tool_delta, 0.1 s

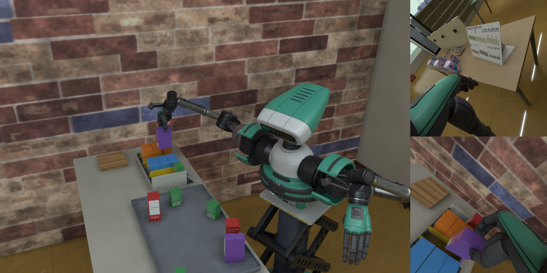R -223 836 1797, 0 100 0, -43 0 90, 26, tips 14 25 124, 24 65 126, 6 66 125, -10 42 56, -21 41 51. L 439 828 901, 2 100 0, 31 0 95, 96, tips 15 12 123, 21 -106 124, 4 -106 125, -13 -107 122, -28 -104 102. Base. Camera 1914, 0 44 90, 100 0 0

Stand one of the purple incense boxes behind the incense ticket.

R495506499500499506485t502518495i499489497m500491497r500500500l501500500 L500500500 B500500500
